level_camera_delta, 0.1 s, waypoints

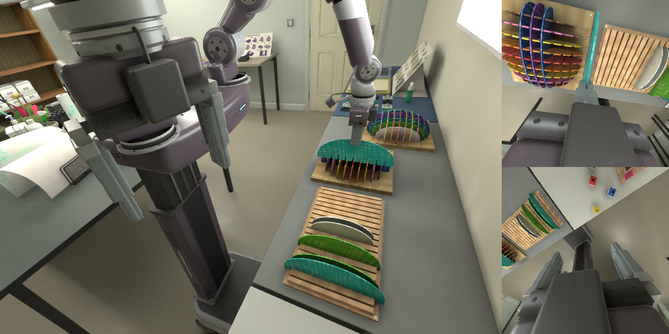R -94 137 190, 0 100 1, -75 0 -66, 94. L 292 408 662, 0 100 -1, -45 -1 -89, 2. Base. Camera 613, -8 58 81, 99 13 0

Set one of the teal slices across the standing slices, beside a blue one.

R500500499 L530510569501500499498 B501500500
